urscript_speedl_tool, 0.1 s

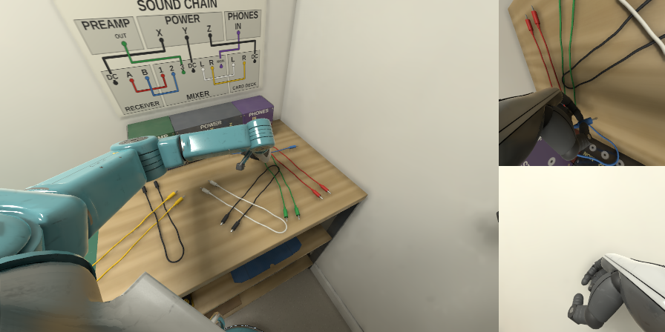R 452 270 180, -10 58 81, 89 -31 33, 11, tips 18 29 106, 18 65 107, 6 44 74. L -6 452 510, -57 55 61, -78 -59 -19, 0, tips 19 -38 107, 18 -60 107, 7 -45 62. Base. Head 28 45. Camera 511, 0 71 71, 100 0 0

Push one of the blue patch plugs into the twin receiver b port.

speedl(in_tool([0.000, 0.000, 0.000, 0.00, 0.00, 0.00]), a=5) # right
rq_move(225) # right
set_thumb([0.000, 0.000, 0.000]) # right
set_index([0.000, 0.000, 0.000]) # right
set_middle([0.000, 0.000, 0.000]) # right
speedl(in_tool([0.044, 0.064, 0.033, -0.17, -0.40, 0.82]), a=5) # left
rq_move(255) # left
set_thumb([0.000, 0.000, 0.000]) # left
set_index([0.000, 0.000, 0.000]) # left
set_middle([0.000, 0.000, 0.000]) # left
set_base([0.000, 0.000, 0.00])
set_head([0.00, 0.00])
